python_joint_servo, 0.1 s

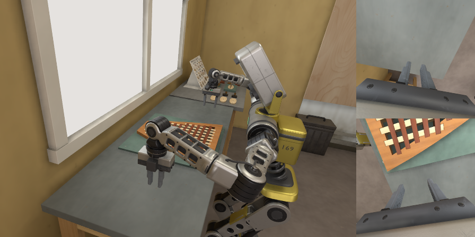R joints 137 79 -121 111 -75 101 -59, 357 -375 139, 0 3 -100, 100 1 0, 60. L joints 133 80 -118 95 -81 103 -75, 383 461 143, 0 0 -100, -100 -1 0, 25. Torso joints 326. Base. Camera 159 1024 670, 25 -87 -42, -95 -31 8
right.servo_j([2.392, 1.382, -2.110, 1.945, -1.307, 1.756, -1.024])
right.gripper.move(0.060)
left.servo_j([2.328, 1.395, -2.066, 1.662, -1.421, 1.806, -1.309])
left.gripper.move(0.025)
torso.move(0.326)
base.move(0.000, 0.000, 0.000)

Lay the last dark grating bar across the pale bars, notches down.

right.servo_j([2.395, 1.392, -2.102, 1.921, -1.340, 1.788, -1.059])
